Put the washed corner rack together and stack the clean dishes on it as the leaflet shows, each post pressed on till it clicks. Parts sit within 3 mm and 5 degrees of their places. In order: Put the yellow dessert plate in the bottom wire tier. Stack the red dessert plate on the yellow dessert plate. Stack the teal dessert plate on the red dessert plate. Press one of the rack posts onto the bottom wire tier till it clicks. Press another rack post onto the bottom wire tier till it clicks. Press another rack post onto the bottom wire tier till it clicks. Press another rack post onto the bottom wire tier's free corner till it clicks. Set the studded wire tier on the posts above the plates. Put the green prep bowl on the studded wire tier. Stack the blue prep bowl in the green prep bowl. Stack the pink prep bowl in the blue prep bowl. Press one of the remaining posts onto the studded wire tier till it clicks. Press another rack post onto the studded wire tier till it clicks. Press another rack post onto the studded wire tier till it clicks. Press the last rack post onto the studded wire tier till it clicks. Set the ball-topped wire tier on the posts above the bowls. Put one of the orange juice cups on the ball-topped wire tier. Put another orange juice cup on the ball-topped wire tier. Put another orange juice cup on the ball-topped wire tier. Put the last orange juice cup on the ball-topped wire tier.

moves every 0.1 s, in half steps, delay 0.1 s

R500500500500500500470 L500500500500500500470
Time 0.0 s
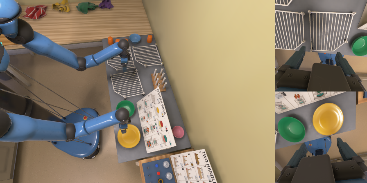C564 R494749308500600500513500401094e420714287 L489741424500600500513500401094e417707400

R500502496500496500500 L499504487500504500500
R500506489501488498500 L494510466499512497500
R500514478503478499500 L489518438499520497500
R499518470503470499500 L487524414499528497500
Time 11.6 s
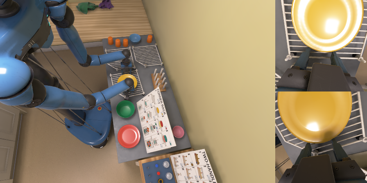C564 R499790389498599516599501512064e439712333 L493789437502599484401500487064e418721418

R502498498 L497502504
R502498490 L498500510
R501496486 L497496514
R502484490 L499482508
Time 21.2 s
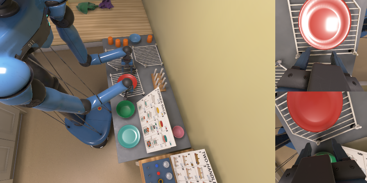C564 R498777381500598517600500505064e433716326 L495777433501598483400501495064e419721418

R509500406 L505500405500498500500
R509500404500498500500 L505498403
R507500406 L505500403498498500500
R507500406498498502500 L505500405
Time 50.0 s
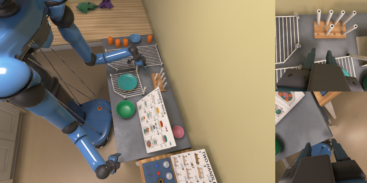C564 R488778255529592526491529405064e417720298 L537762435550587498496500400035e430719420

L569504431
L569504431
L569506431
L569504433
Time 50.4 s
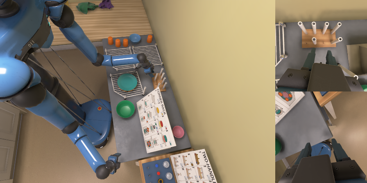C564 R488778255529592526491529405064e417720298 L553763419550587498496500400035e444716417

L567504435
L552504449
L535502466
L517500483
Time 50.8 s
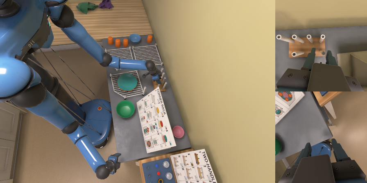C564 R488778255528592526491529405064e417720298 L567764405550587498496500400035e458709413

hold
hold
hold
hold
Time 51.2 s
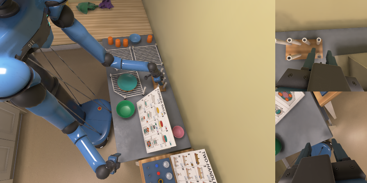C564 R488778255529592526491529405064e417720298 L570764403550586498496500400035e461707412

hold
L500500502
hold
L500498502
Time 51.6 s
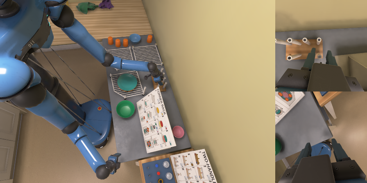C564 R488778255529592526491529405064e417720298 L570764403550586498496500400035e461708412

hold
hold
L502516500
L502536498500502500500
L502550500
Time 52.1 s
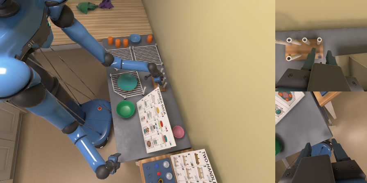C564 R488778255529592526491529405064e417720298 L570767404550587498495500400035e461707412

L502556500
L500556500
L498548500
L498534500
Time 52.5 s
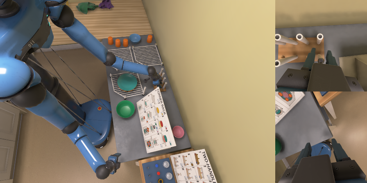C564 R488778255529592526491529405064e417720298 L570779404550587497495500400035e464705412

L498524500
L498512500
hold
hold
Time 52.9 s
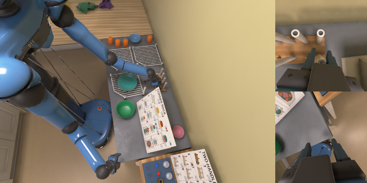C564 R488778255529592526491529405064e417720298 L570784404550586497495500400035e466704411

L500500500500500500465
hold
hold
hold
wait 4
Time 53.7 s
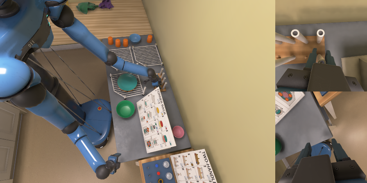C564 R488778255529592526491529405064e417720298 L570784403550587497495500400021e466704411

L500496500
L500480500
L500460500
L498448500
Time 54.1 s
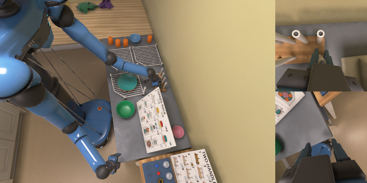C564 R488778255529592526491529405064e417720298 L570782404550587497495500400018e465704411

L494446501
L477456502
L453472502
L428476503
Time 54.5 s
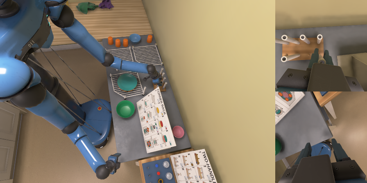C564 R488778255529592526491529405064e417720298 L568771404550587497495500400018e459708412

L410474504
L402474504
L400474504
L400476500
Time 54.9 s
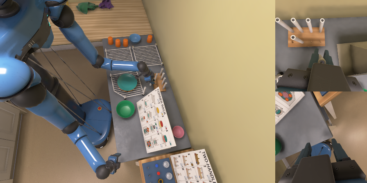C564 R488778255529592526491529405064e417720298 L549765404550586497495500400018e440717413

L403478497
L410488480
L416500458
L421508445
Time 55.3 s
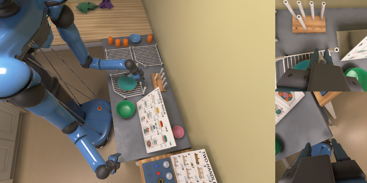C564 R488778255529592526491529405064e417720298 L528760403550586497495500400018e420721415

L422512435
L423514433
L424514435
L431512443
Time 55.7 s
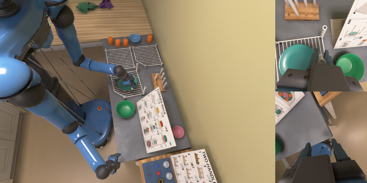C564 R488778255529592526491529405064e417720298 L510763389550586498495500400018e406721419

L443512453
L465520469
L484526485
L497518495
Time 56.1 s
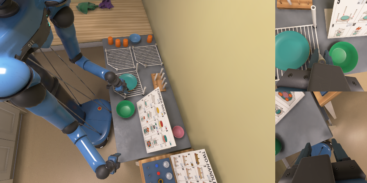C564 R488778255529592526491529405064e417720298 L498766379550586498495500400018e401720424

hold
L500500500
hold
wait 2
L500516502
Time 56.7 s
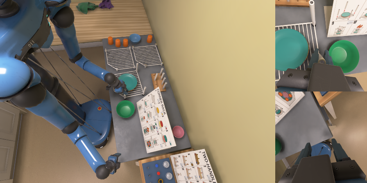C564 R488778255529592526491529405064e417720298 L497768378550587497495500400018e401720424

L500530502
L500532502
L498528500
L498524500
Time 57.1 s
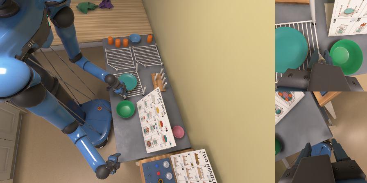C564 R488778255529592526491529405064e417720298 L497774379550587497495500400018e401720424

L500522500
L500522500
L500522500
L498526502
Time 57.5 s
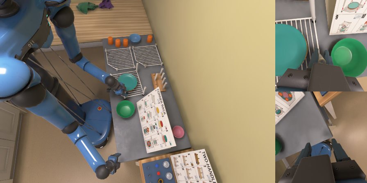C564 R488778255529592526491529405064e417720298 L497779378550586497495500400018e401720424

L498536502
L497544504
L498544502
L499544504
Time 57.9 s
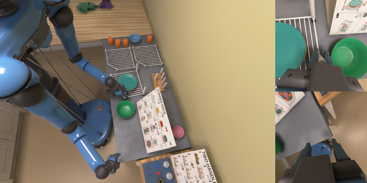C564 R488778255529592526491529405064e417720298 L497782378551586497495500400019e402720423

L500540502
L498530502
hold
hold
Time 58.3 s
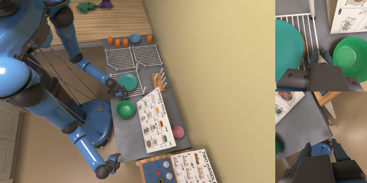C564 R488778255529592526491529405064e417720298 L498786378551586497495499400018e402720423

L497510504
L497498504
L497494504
L498494502
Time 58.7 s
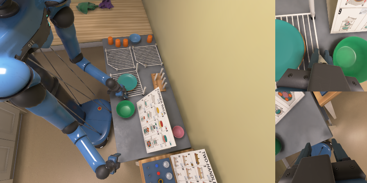C564 R488778254529592526491529405064e417720298 L498786378551586497495500400018e402720423

hold
hold
hold
hold
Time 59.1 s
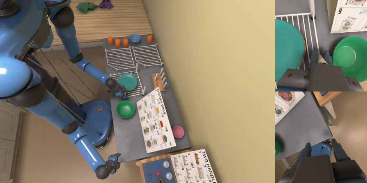C564 R488778255529592526491529405064e417720298 L497785378551586497495499400018e402720423

L500498500502498502514
hold
L498496502
hold
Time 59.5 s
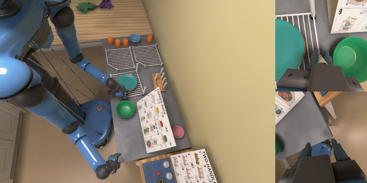C564 R488778255528592526491529405064e417720298 L498786378550586498495500400018e402720423

hold
hold
L500498500
L500480500
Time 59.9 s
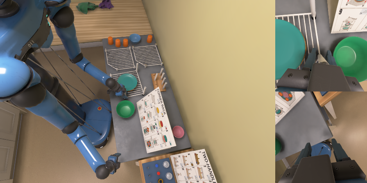C564 R488778255529592526491529405064e417720298 L497785379550587498495500400032e402720423

L500456500
L500434500
L500422500
L504424503
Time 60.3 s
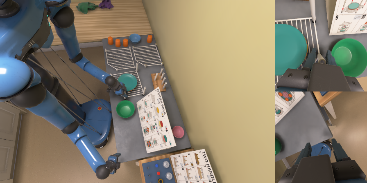C564 R488778255529592526491529405064e417720298 L497776378550587498495500400032e401720424

L511436508
L529460521500498500500
L550482536500494500503
L568494549500492500500
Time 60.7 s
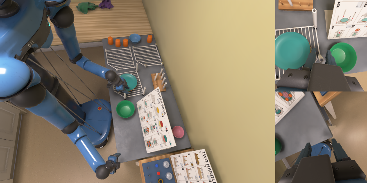C564 R488778255529592526491529405064e417720298 L500762381550587498496500400032e402720422

L581500559500492500500
L584502564500490498500
L584502564502490498500
L584502564502490500500
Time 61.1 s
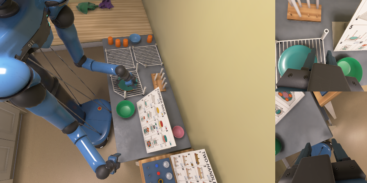C564 R488778255529592526491529405064e417720298 L517762393550587501502499400035e412721416

L586504562500490500500
L586504562500490498500
L584504562500490498500
L584504562500490500500
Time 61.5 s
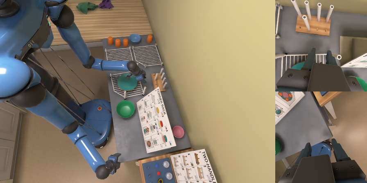C564 R488778255529592526491529405064e417720298 L536763407550587505510500400035e428720414

L584504562502490500500
L584504562502490500500
L581502559500490500500
L563502546500492498500
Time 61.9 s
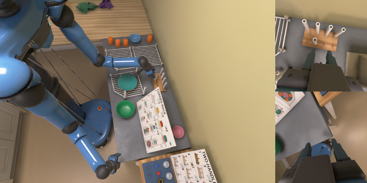C564 R488778255529592526491529405064e417720298 L555764422549587509517500401035e447715416

L543502532500496498500
L521500516
hold
hold
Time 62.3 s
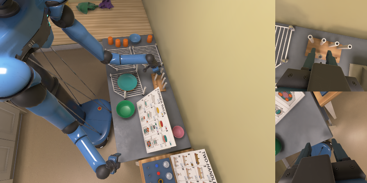C564 R488778255528592526491529405064e417720298 L566764430549587510521500402035e457710419

hold
hold
L502500498
hold
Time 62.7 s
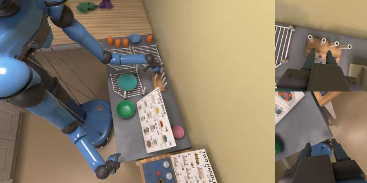C564 R488778255529592526491529405064e417720298 L566764429549586510521500402035e457710419

L500500498
hold
hold
hold
L500522502500498500500
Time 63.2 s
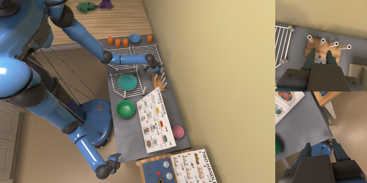C564 R488778255529592526491529405064e417720298 L566764429549586511521500402035e457710418

L500546502
L500562500
L500570500
L500570500
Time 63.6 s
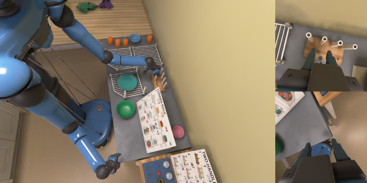C564 R488778255529592526491529405064e417720298 L566773429549587511522500402035e459709418

L500562500500500500500
L498548500
L498532500
L500514500
